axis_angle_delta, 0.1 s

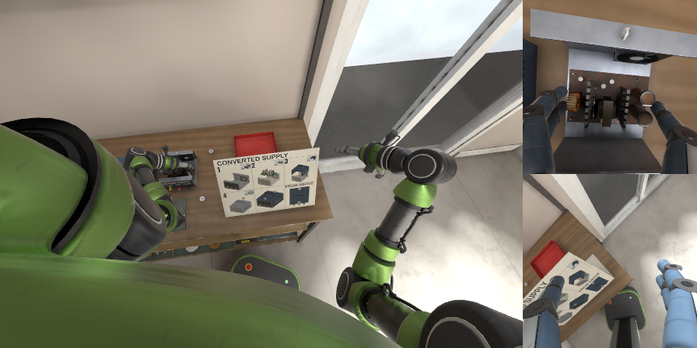R 522 -161 1239, 42 6 -91, -18 -97 -14, 126, tips 0 -75 146, 12 74 147, -12 74 147. L 423 566 913, 27 5 -96, 43 -90 7, 117, tips 0 67 146, 12 -67 147, -12 -66 147. Base. Camera 93 23 1824, 43 15 -89, 33 -94 0

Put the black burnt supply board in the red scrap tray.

right position: 0.0 0.0 0.0; index: 0.0 0.0 0.0; middle: 0.0 0.0 0.0
left position: -0.1 0.0 -0.2; gripper: 10.8; thumb: 0.0 -0.5 0.0; index: 0.0 0.4 0.0; middle: 0.0 0.5 0.0
base: 0.0 0.0 0.0
